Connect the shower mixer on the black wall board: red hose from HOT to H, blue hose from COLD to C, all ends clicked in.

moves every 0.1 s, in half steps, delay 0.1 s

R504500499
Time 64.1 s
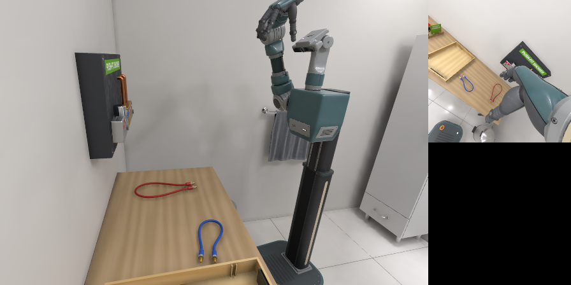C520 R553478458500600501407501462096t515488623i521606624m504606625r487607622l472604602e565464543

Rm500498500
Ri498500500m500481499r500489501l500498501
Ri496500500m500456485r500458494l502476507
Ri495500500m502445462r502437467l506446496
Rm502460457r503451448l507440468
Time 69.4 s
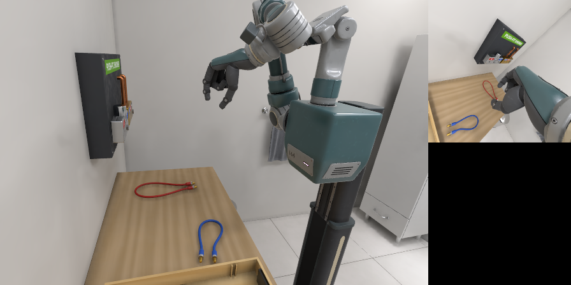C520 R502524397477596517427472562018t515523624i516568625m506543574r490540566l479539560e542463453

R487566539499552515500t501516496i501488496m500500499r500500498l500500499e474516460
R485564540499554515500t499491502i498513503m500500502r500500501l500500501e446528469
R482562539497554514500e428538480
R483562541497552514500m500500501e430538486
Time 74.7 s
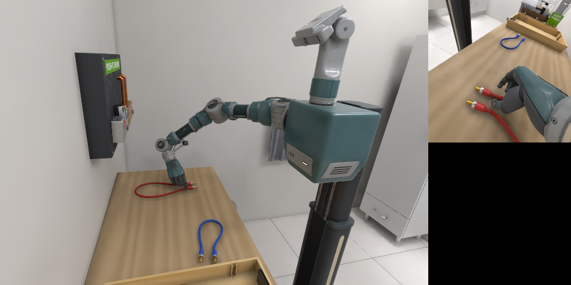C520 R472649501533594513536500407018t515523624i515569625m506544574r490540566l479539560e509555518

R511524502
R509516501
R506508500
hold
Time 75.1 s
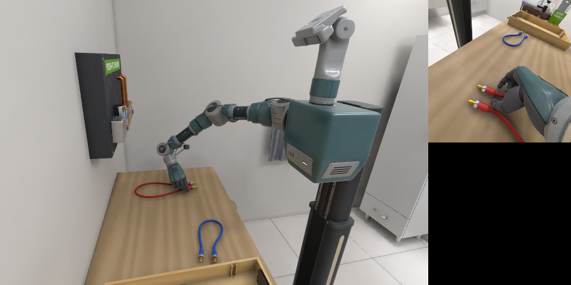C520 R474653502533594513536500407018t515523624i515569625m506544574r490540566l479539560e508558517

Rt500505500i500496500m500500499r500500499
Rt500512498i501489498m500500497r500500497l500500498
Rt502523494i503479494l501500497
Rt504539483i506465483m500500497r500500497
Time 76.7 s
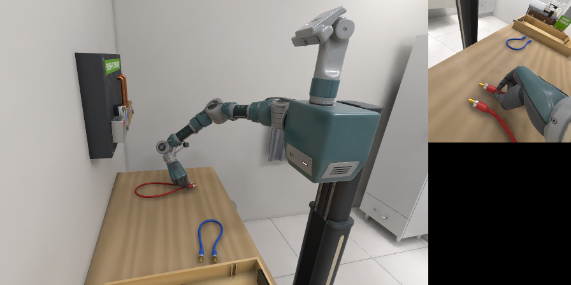C520 R474649502529595515546500411000t516540621i516561623m507545563r490541557l478542551e509555518

R500436500495456510500t503524488i506470487m500501498r500501498
R499434503495452510500t502519492i504476491r500501499
R497436503495450510500t501517494i503481493m500500502r500501501l500500501
R497438503498450511500t500512496i502486496m500499504r500500502l501499502
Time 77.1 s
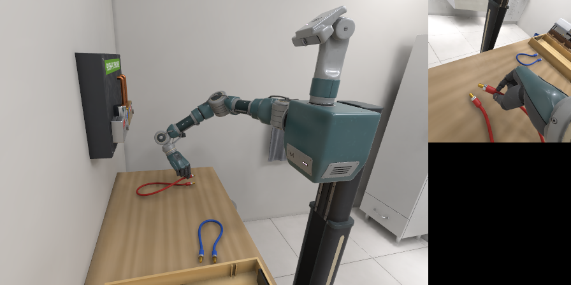C520 R473635503515597519573501432000t517537623i517558624m507546560r490543554l478543549e511547522

R495440504498450511500t500510497i501490497m500498505r500499504l501498504
R493444505498450511500t500505499i501495499m500499505r500499504l501498504
R491446505498450511500m500499505r500499504l501499504
R491448505500450511500t500507498m500500504r500499503l500499503
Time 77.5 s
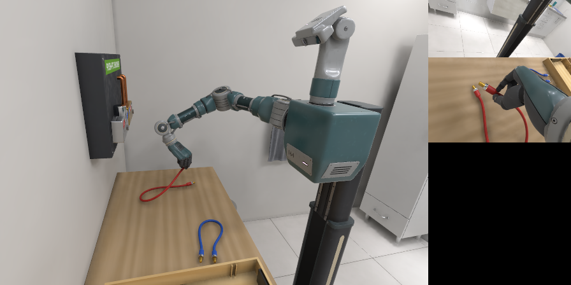C520 R470623504499598519593508464000t516535624i516557625m507544566r490542559l479540554e514541525

R491448505500450511500t500509497i501493498r500499502
R490450508500450511500t500510497i501492498
R488450509502450510500t500512496i501491497r500500501
R486452509502450510500t500513496i502490497
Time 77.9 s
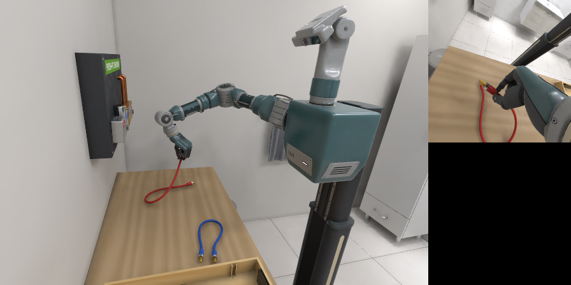C520 R467612506483597515599517501000t516535624i516556625m507544569r490540562l478540556e518537528

R485452510502450510500t500515495i502489496
R485452510502448510500t500516495i502488496
R485452510502448510500t500517494i502487495
R483452511503450507500t501519494i503485494r500500499
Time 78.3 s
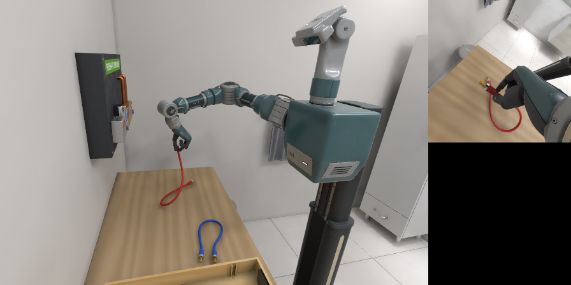C520 R462601508471596507589524539000t516535625i516556625m507544569r490541562l478540556e522535531

R478452510503450507500t501520493i503484493
R476452511504448509500t501521492i503483493e522494513
R477452513504448509500t501522492i503481492l501500499e525496514
R477452513503450507500t501523491i503480491m500500499e521494511
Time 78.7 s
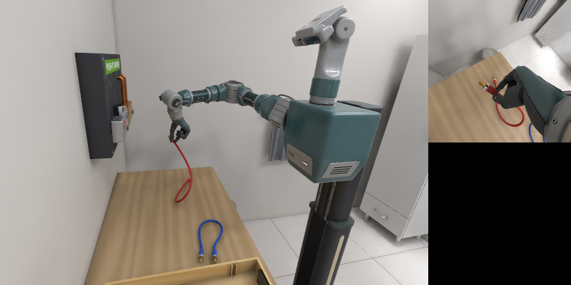C520 R457591511465593497566528570000t518535625i518556625m507544569r490541561l478540556e527534534

R473452512503450507500t499524490i499479490e521496511
R469450514503448507500t498526490e519500510
R467448515504448505500t502526489i504477489e516502509
R464448513504448505500t503527488i505476488r500501499
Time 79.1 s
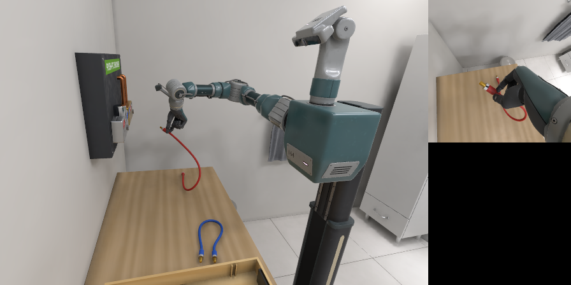C520 R450580514464592484533528590000t516536625i516556625m507544569r490541561l479540555e531533536

R458446514504448505500t503528488i505475488
R456444514503450503500t503529487i505474487m500500499l500501499
R453448511503454501500t503530486i506473486
R453454507503460501500t503531485i506472485
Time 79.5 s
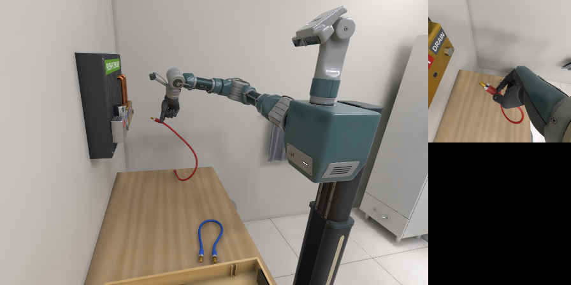C520 R440569517470592474497527596000t516536625i516556625m507544568r490541560l479540555e532532536

R458466501501468502500t503532485i506471485
R465480498501478502500t503533484i506470484r499500499
R482490498t504534483i507469483m500500499
R497496497501496502500t504535482i507468482
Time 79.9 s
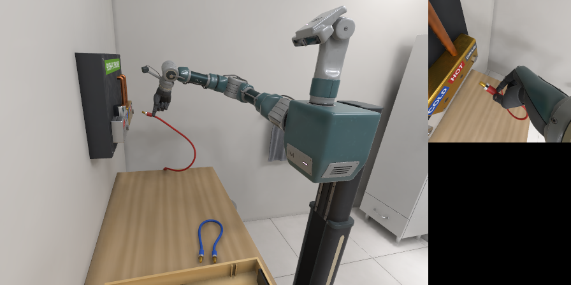C520 R431563517476592468476526594000t516536625i516556625m507544568r490541560l479541554e528529533

R504498499t504536481i507467481
Rt504537481i507466481m500500499r500501499l500500499
Rt503531485i506471485m500500497r500501498l500501498
Rt503530486i506473486r500501497
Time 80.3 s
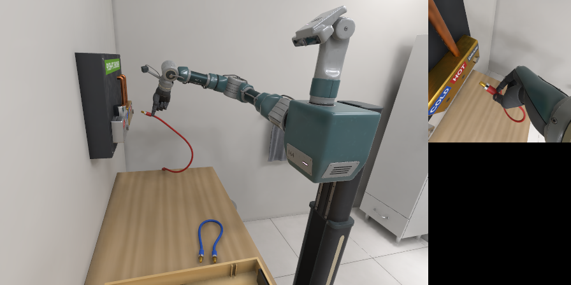C520 R431563517476592468475526593000t516536625i516556625m507544567r490542559l478541554e528529534

Ri506472486m500500497l500501498
Rm500501498r500501498
hold
hold
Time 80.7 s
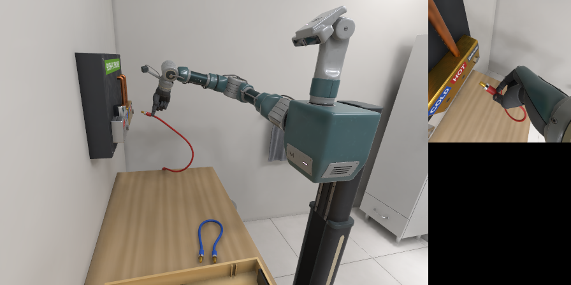C520 R431563517476592468475526593000t516536625i516556625m507545563r490543556l478542551e528529534

hold
hold
R490500495493498494500
R474504493489496487500
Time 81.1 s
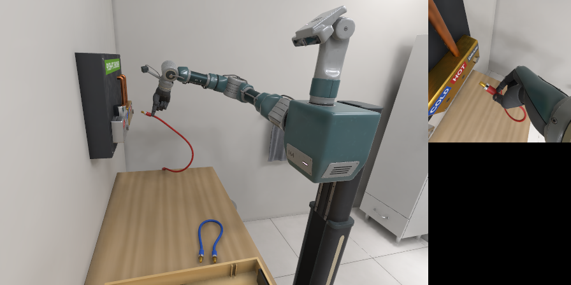C520 R431563517477592468475526593000t516536625i516556625m507545563r490543556l478542551e528529534

R467506491485494482500
R467504491483494483500
R474500493488496490500
R483498494494498496500
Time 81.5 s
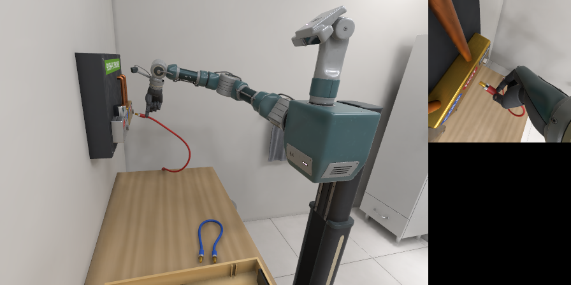C520 R424565515489589456476540588000t516536625i516556625m507545563r490543556l478542551e519525527

R494496496497500499500
hold
hold
hold
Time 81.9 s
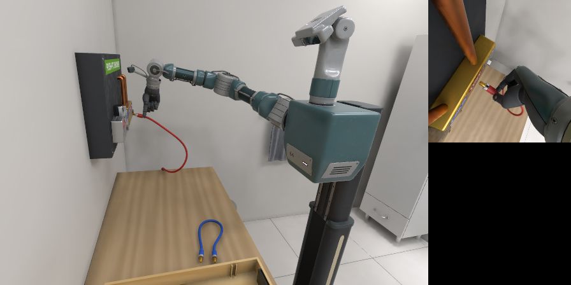C520 R422564515491589455476542587000t516536625i516556625m507545563r490543556l478542551e516524524

hold
hold
R503498497
hold
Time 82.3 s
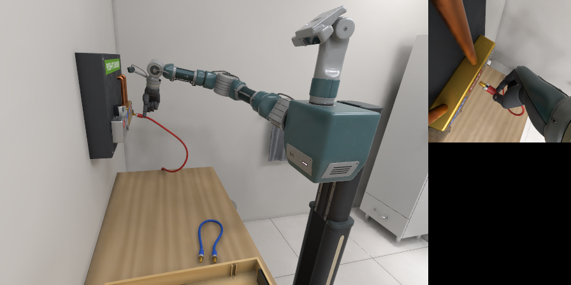C520 R422564515491589455476542588000t516536625i516556625m507545563r490543556l478542551e516524524

R501500497
R499500498
R497500497
R496498495
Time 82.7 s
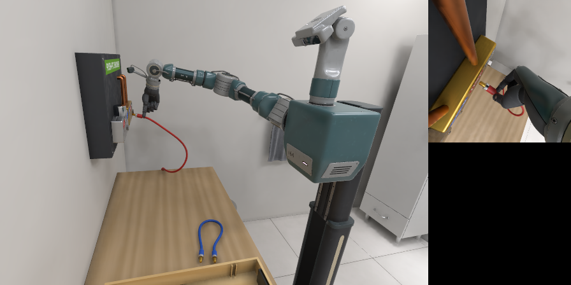C520 R421565515491589455476542588000t516536625i516556625m507545563r490543556l478542551e515524523

R496498495
R496496495
R496490500
R499484503
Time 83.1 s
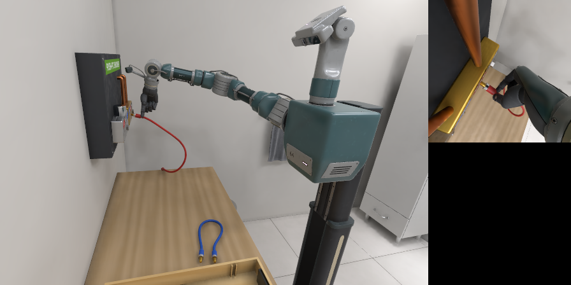C520 R419564514491589455476542588000t516536625i516556625m507545563r490543556l478542551e513524521

R499486503t504536482i507467482
Rt505541478i508463477
Rt506546472i510458471
Rt507550467i511455466
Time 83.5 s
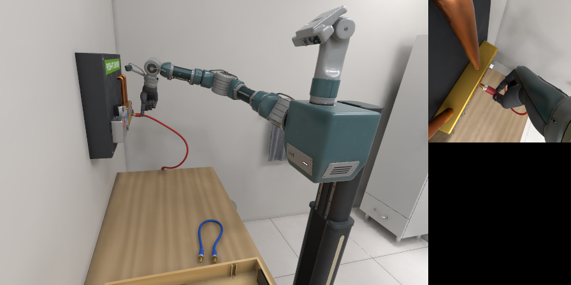C520 R419563515491589455477542588000t516537625i516556625m507545563r490543556l478542551e513523521

Rt509553461i513451459
hold
Rt508549466i512452464
Rt507544472i511454470m500500501
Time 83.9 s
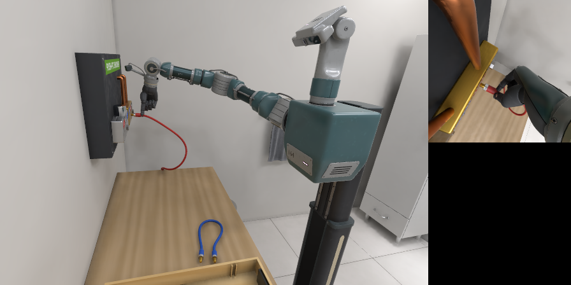C520 R419563515491589455476542587000t516540624i516559625m507545563r490543556l478542551e513523521

Rt505539477i509457475r500500501
Rt504535480i508461479m500499502r500499501l501499501
Rt504531484i507465483r500499502
Rt503527488i506470487m499499502r500499502l501499502
